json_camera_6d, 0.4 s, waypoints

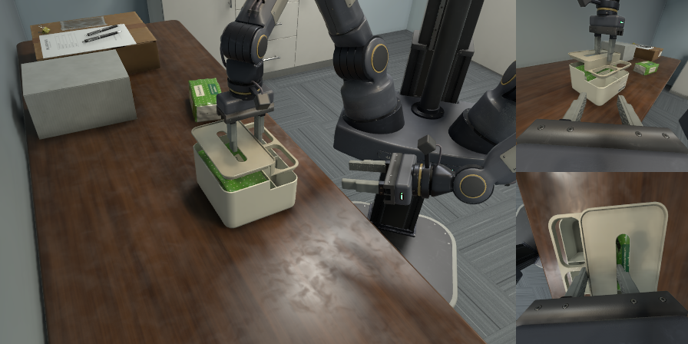R -26 -67 944, 0 78 62, -88 29 -37, 50. L 193 5 886, -91 -7 42, 38 -57 73, 55. Camera 685, 1 -78 -62
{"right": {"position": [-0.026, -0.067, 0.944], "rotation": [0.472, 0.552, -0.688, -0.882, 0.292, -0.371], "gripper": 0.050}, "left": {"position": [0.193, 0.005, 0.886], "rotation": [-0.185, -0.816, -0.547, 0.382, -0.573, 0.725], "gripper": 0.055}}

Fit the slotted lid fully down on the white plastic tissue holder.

{"right": {"position": [-0.026, -0.045, 0.961], "rotation": [0.473, 0.553, -0.686, -0.881, 0.291, -0.372], "gripper": 0.043}, "left": {"position": [0.193, 0.005, 0.886], "rotation": [-0.185, -0.816, -0.547, 0.382, -0.573, 0.725], "gripper": 0.055}}
